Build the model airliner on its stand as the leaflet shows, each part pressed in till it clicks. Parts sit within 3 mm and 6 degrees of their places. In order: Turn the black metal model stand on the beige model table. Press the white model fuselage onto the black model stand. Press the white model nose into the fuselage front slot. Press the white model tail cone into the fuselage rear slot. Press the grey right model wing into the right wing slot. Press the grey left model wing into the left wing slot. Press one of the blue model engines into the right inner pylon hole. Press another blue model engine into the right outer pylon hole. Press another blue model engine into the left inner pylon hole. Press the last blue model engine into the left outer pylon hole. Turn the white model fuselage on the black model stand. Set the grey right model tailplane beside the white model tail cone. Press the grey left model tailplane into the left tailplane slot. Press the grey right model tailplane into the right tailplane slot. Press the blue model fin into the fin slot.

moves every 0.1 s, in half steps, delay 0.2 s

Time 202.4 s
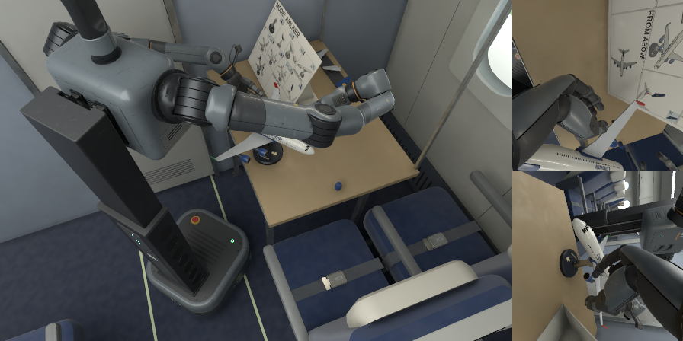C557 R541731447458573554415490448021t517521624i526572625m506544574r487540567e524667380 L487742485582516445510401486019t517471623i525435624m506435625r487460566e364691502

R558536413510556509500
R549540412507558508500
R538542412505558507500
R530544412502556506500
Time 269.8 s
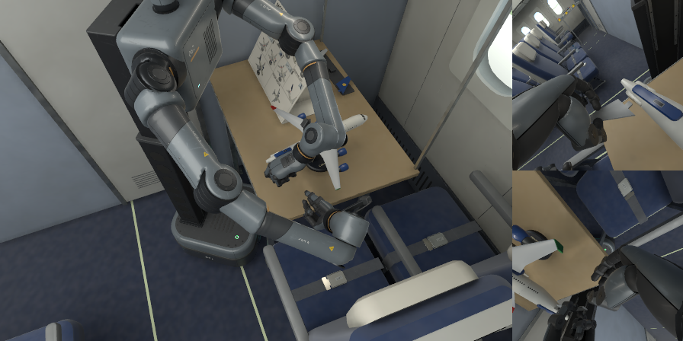C557 R523737371447515583508599487019t517529624i525565624m506565624r487540567e465670343 L503738392500600502596500529005t517471608i525441609m506456566r487458558e517672477

hold
hold
L499498503
hold
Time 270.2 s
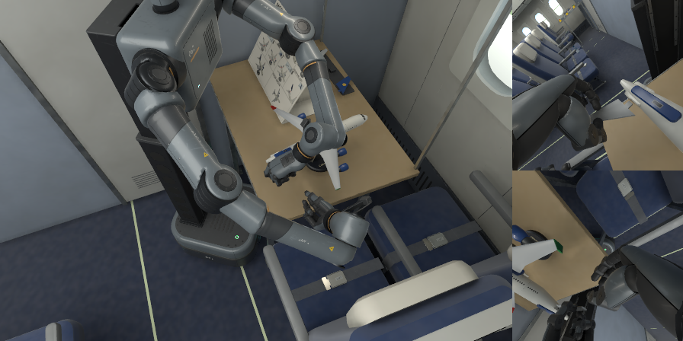C557 R523737371447515583508599487019t517529624i525565624m506565624r487540567e465670343 L503738392500600502596500529005t517471608i525441609m506456566r487458558e517672477

L498500501
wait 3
L501502502
L498502505
L497500510
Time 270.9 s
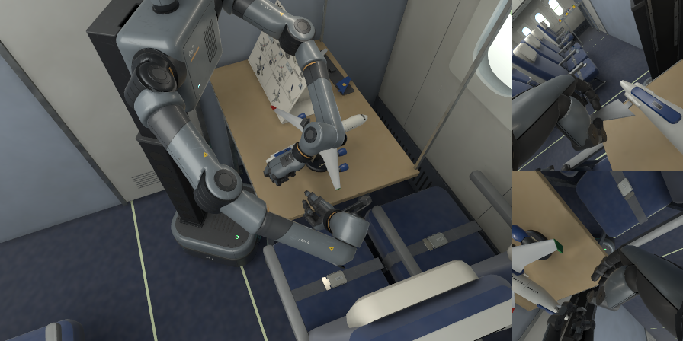C557 R523737371447515583508599487019t517529624i525565624m506565624r487540567e465670343 L503738392500600502596500529005t517471608i525441609m506456566r487458558e517672477

L495500510
L495500510
L496500508
hold
